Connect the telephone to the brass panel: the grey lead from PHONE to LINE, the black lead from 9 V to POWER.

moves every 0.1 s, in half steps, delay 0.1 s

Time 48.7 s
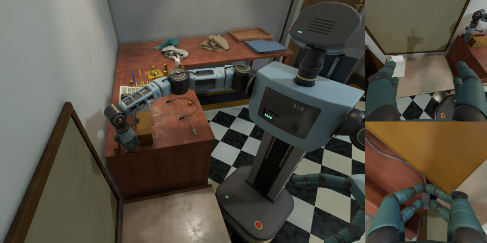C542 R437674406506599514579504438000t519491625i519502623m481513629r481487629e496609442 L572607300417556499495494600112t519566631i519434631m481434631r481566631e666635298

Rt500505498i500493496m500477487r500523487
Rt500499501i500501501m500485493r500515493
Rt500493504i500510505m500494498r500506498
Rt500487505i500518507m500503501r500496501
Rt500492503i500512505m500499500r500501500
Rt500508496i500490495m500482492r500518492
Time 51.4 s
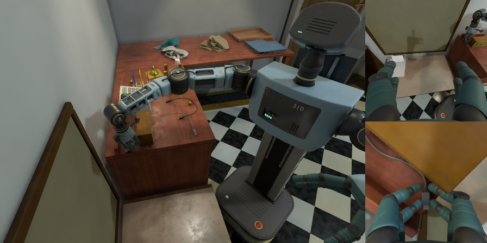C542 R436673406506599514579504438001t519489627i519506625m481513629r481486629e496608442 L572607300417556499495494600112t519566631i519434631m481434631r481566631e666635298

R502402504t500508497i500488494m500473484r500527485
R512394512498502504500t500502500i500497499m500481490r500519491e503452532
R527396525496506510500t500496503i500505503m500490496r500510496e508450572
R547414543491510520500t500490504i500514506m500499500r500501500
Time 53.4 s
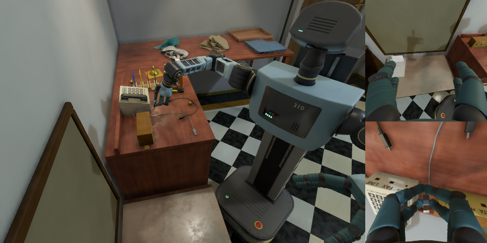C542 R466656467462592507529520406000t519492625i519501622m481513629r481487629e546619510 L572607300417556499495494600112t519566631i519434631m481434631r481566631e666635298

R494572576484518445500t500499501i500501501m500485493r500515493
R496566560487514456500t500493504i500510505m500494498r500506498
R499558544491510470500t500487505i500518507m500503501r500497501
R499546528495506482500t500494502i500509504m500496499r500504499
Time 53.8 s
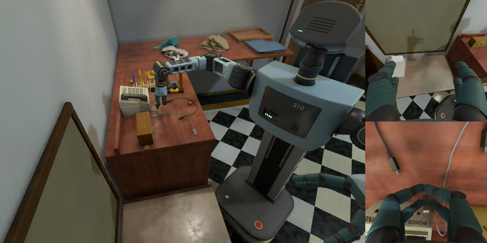C542 R466668480492600501523503403000t519489627i519504624m481513629r481486629e541618508 L572607300417556499495494600112t519566631i519434631m481434631r481566631e666635298

R500534514498504492500t500510495i500487493m500480490r500522489
R500518506t500524487i500468479m500465478r500536477
Rt500522488i500470479m500465476r500536476
Rt500511494i500484489m500469480r500532480
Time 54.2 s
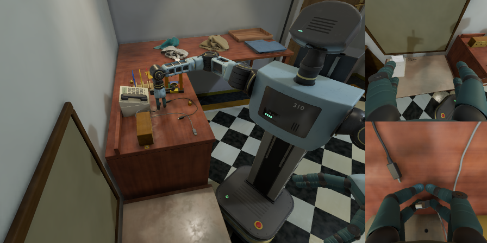C542 R466675483500600499520499402000t519492625i519502623m481513629r481486629e538617508 L572607300417556499495494600112t519566631i519434631m481434631r481566631e666635298

Rt500505498i500492496m500476487r500524487
Rt500499501i500501501m500485493r500516493
Rt500493503i500509504m500494498r500506498
Rt500487505i500518507m500503501r500497501
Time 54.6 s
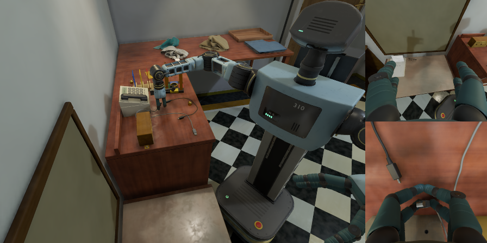C542 R466675483500600499520499402000t519491626i519502623m481514629r481486629e538617508 L572607300417556499495494600112t519566631i519434631m481434631r481566631e666635298

Rt500491503i500512505m500498500r500501500
Rt500507497i500491495m500481492r500518491
Rt500523488i500470481m500467480r500533480
Rt500524487i500468478m500465476r500535476
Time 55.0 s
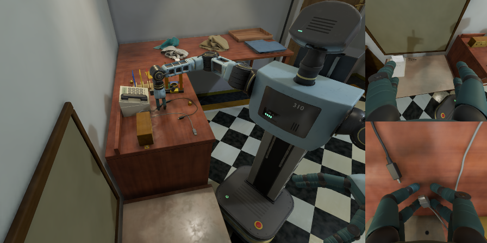C542 R466675483500600499520499402014t519483629i519513628m481514629r481485629e538617508 L572607300417556499495494600112t519566631i519434631m481434631r481566631e666635298

Rt500513493i500481487m500467478r500533478
Rt500506497i500490494m500474485r500526485
Rt500500501i500499499m500482491r500518491
Rt500494503i500507504m500491497r500509497
Rt500489504i500516506m500501500r500499500
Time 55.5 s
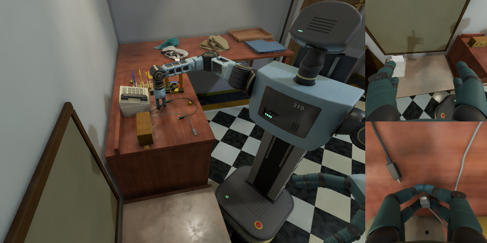C542 R466675483500600500520500402000t519490626i519503623m481513629r481486629e538617508 L572607300417556499495494600112t519566631i519434631m481434631r481566631e666635298

Ri500515506m500501500r500499500
Rt500505498i500494497m500484492r500516493
Rt500520490i500473484m500469481r500531482
Rt500524487i500467478m500465476r500535477
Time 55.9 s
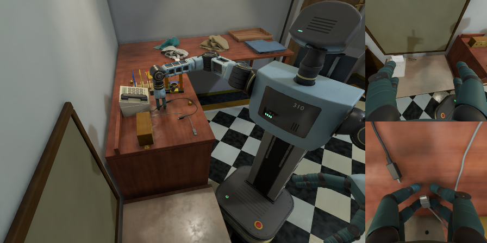C542 R466675483500600500520500402008t519486628i519510626m481514629r481486629e538617508 L572607300417556499495494600112t519566631i519434631m481434631r481566631e666635298

Rt500514492i500479486m500467478r500533478
Rt500507497i500490494m500474485r500525485
Rt500501501i500498500m500482492r500517492
Rt500494503i500507504m500491497r500508497
Rt500489504i500516506m500501500r500499500
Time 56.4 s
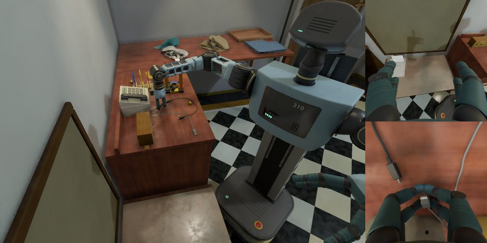C542 R466675483500600500520500402000t519491626i519502623m481513629r481487629e538617508 L572607300417556499495494600112t519566631i519434631m481434631r481566631e666635298

Rt500490503m500501500r500498500
Rt500505498i500494497m500484493r500516493
Rt500520490i500473484m500468482r500531482
Rt500524487i500468478m500465476r500535477
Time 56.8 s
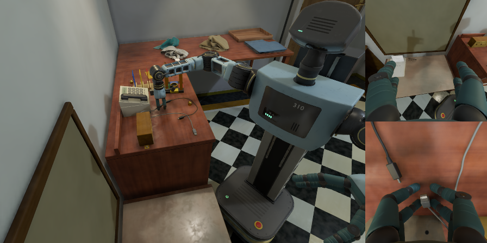C542 R466675483500600500520500402015t519483629i519513627m481514629r481486629e538617508 L572607300417556499495494600112t519566631i519434631m481434631r481566631e666635298

Rt500514492i500479486m500467478r500533478
Rt500507497i500490494m500474485r500526485
Rt500501500i500498499m500482491r500517491
Rt500494503i500507504m500491497r500508497
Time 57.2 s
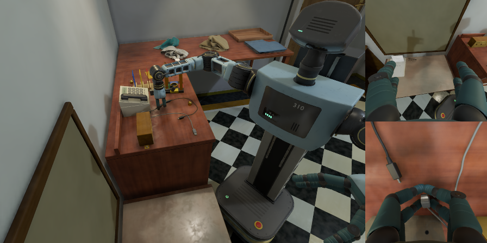C542 R466675483500600500520500402000t519492625i519502622m481513629r481487629e538617508 L572607300417556499495494600112t519566631i519434631m481434631r481566631e666635298

Rt500488504i500515506m500501500r500499500
Rt500488504i500516506m500503501r500497501
Rt500499500i500502501m500492497r500508497
Rt500516493i500480489m500475487r500524488
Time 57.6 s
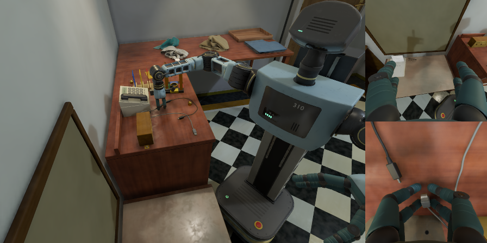C542 R466675483500600500520500402015t519481629i519513627m481515629r481485629e538617508 L572607300417556499495494600112t519566631i519434631m481434631r481566631e666635298

Rt500526486i500466477m500464476r500536477
Rt500520489i500472481r500534477
Rt500511494i500484490m500469480r500531480
Rt500505498i500493496m500477487r500523487
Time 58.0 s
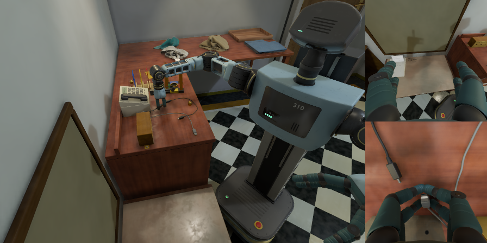C542 R466675483500600500520500402000t519492625i519502622m481513629r481487629e538617508 L572607300417556499495494600112t519566631i519434631m481434631r481566631e666635298

Rt500498501i500501501m500485493r500515493
Rt500492504i500509505m500494498r500506498
Rt500487505i500517507m500503501r500496501
Rt500495503i500509504m500496499r500504499
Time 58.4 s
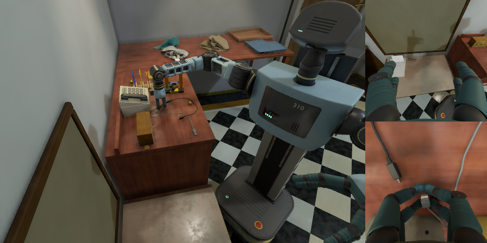C542 R466675483500600500520500402000t519489627i519504624m481514629r481486629e538617508 L572607300417556499495494600112t519566631i519434631m481434631r481566631e666635298

Rt500511495i500487493m500479489r500521490
Rt500524487i500468479m500465477r500535478
Rt500521488m500465477r500534477
Rt500511494i500483489m500469480r500531480
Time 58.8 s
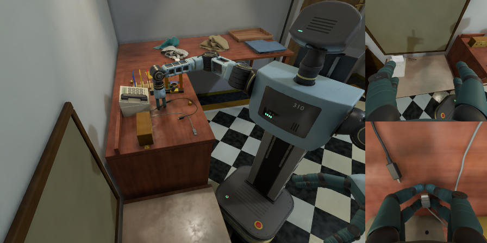C542 R466675483500600500520500402000t519492626i519503623m481513629r481487629e538617508 L572607300417556499495494600112t519566631i519434631m481434631r481566631e666635298

Rt500505498i500492495m500477487r500523487
Rt500498501i500501500m500485493r500515493
Rt500492503i500509504m500494498r500506498
Rt500487505i500517507m500503501r500496501
Rt500494502i500508504m500496498r500504498
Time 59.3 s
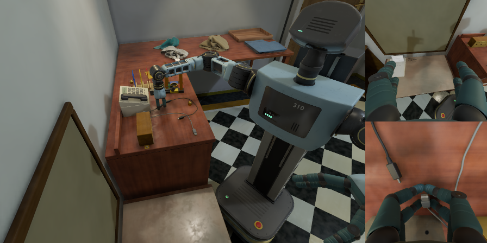C542 R466675483500600500520500402000t519489627i519504624m481514629r481486629e538617508 L572607300417556499495494600112t519566631i519434631m481434631r481566631e666635298

Rt500510495i500487493m500479489r500521489
Rt500524487i500468479m500465477r500535477
Rt500522488m500466477r500534477
Rt500511495i500484490m500469481r500531481
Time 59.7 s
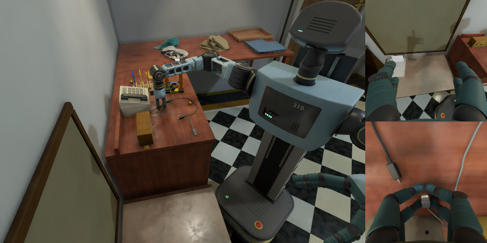C542 R466675483500600500520500402000t519491625i519502623m481513629r481487629e538617508 L572607300417556499495494600112t519566631i519434631m481434631r481566631e666635298

Rt500505499i500493496m500477488r500523488
Rt500499501i500501500m500485493r500515493
Rt500493503i500509504m500494498r500506498
Rt500487504i500517506m500503501r500496501
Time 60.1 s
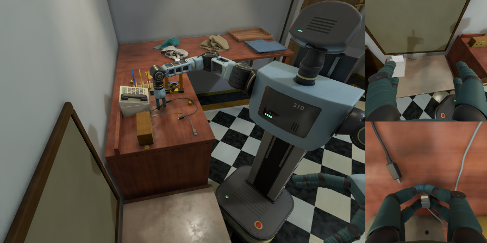C542 R466675483500600500520500402000t519491626i519502623m481513629r481487629e538617508 L572607300417556499495494600112t519566631i519434631m481434631r481566631e666635298

Rt500491504i500513506m500501501r500499501
Rt500507498i500492497m500483493r500516493
Rt500522489i500471483m500468481r500532481
Rt500524487i500467478m500465476r500535477
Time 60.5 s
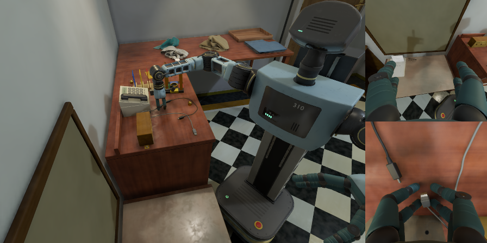C542 R466675483500600500520500402015t519482630i519514628m481514630r481486629e538617508 L572607300417556499495494600112t519566631i519434631m481434631r481566631e666635298

Rt500514492i500479485m500467477r500533478
Rt500507497i500489493m500474485r500526485
Rt500501500i500497499m500483491r500518491
Rt500494503i500506503m500492497r500509497
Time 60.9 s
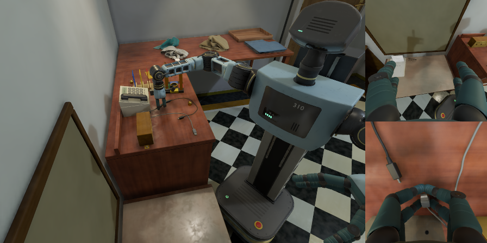C542 R466675483500600500520500402000t519492625i519502623m481512629r481487629e538617508 L572607300417556499495494600112t519566631i519434631m481434631r481566631e666635298

Rt500488504i500515506m500501500r500499500
Rt500488504i500516506m500503501r500497501
Rt500499500i500502501m500492497r500508497
Rt500516493i500479489m500475487r500525487
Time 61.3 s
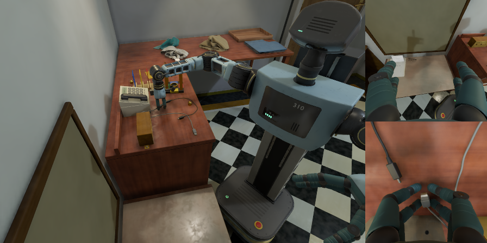C542 R466675483500600500520500402015t519482630i519513628m481515629r481485630e538617508 L572607300417556499495494600112t519566631i519434631m481434631r481566631e666635298

Rt500526486i500465476m500464476r500536476
Rt500520489i500472480r500534477
Rt500510495i500485490m500471482r500529482
Rt500504499i500494497m500478489r500522489
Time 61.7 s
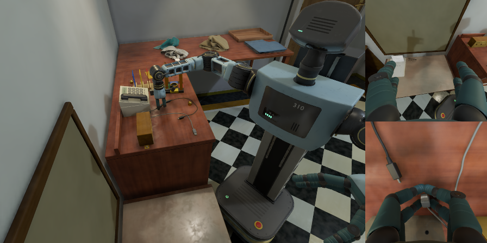C542 R466675483500600500520500402000t519492625i519502622m481512629r481487629e538617508 L572607300417556499495494600112t519566631i519434631m481434631r481566631e666635298

Rt500497501i500502501m500487494r500513494
Rt500492504i500511505m500496499r500504499
Rt500488504i500517506m500503501r500497501
Rt500497501i500505502m500492497r500508497
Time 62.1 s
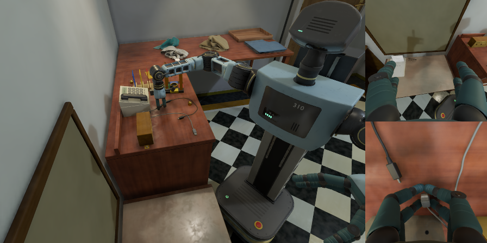C542 R466675483500600500520500402000t519488627i519505624m481513629r481486629e538617508 L572607300417556499495494600112t519566631i519434631m481434631r481566631e666635298

Rt500513494i500483490m500476487r500524487
Rt500524487i500467478m500464476r500536476
Rt500520489i500472481r500534477
Rt500510495i500485491m500471482r500529482
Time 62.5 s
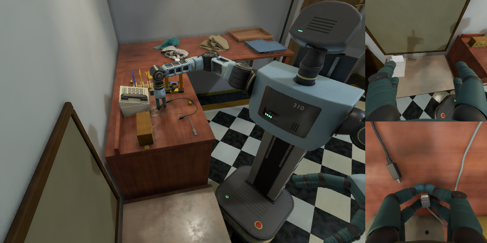C542 R466675483500600500520500402000t519492625i519502623m481513629r481487629e538617508 L572607300417556499495494600112t519566631i519434631m481434631r481566631e666635298

Rt500504499i500494497m500478489r500522489
R506498500t500497501i500502501m500487494r500513494e504508500
R512498500500498500500t500491504i500511505m500496499r500504499
R522498503500496500500t500488505i500517507m500503501r500497501
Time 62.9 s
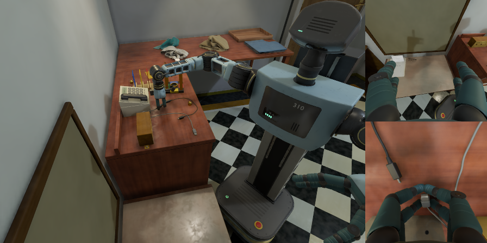C542 R466675483500600500520500402000t519491626i519503623m481513629r481486629e538617508 L572607300417556499495494600112t519566631i519434631m481434631r481566631e666635298

R534496505500492500500t500494503i500509504m500498499r500503499
R546496507500490500500t500510495i500487493m500480490r500520490
R556496508500486500500t500524487i500469480m500466478r500534479
R564496508500486500500t500523487i500469479m500465476r500534477
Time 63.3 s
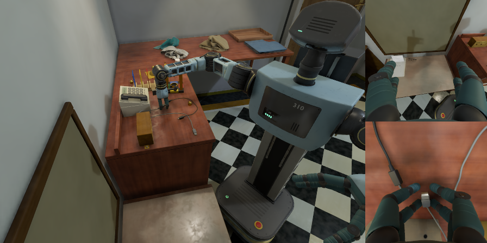C542 R470675484500600500523500403011t519484629i519512627m481514629r481486629e542618509 L572607300417556499495494600112t519566631i519434631m481434631r481566631e666635298

R566498510500486500500t500512493i500482488m500468479r500532479e562512512
R564500510500486500500t500505498i500491495m500476487r500524487e564514510
R560502508500486500500t500499501i500499500m500484493r500516493
R552502506500488498500t500493503i500508503m500494497r500507497
